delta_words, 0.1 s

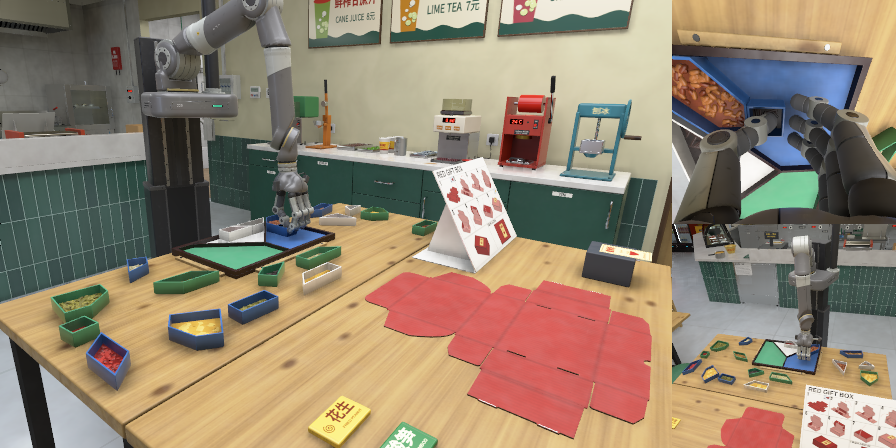R -136 398 1349, 8 100 -5, 80 -9 -59, 15, tips 0 -22 176, 30 17 178, 0 17 178, -30 17 178. Base. Camera 448, 1 28 96, 100 -2 0

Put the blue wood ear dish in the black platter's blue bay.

R up 4 open 3t500497501i500501500m500500500r500500500 B500500500
